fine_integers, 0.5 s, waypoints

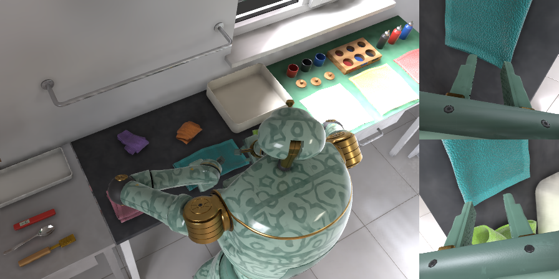R 349 -131 78, 45 0 -89, 89 -3 45, 38. L 348 103 75, 44 -1 -90, -90 -1 -44, 32. Base. Camera -288 493 1451, 46 -32 -83, -49 -87 6
34869,-13103,7794,19978,19286,4719,3780,34817,10273,7529,-19804,19640,-4718,3237,0,0,0

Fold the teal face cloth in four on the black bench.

34231,-23390,11162,26762,14835,3387,3480,37349,4722,9652,-26731,15264,-3673,3237,0,-16,0
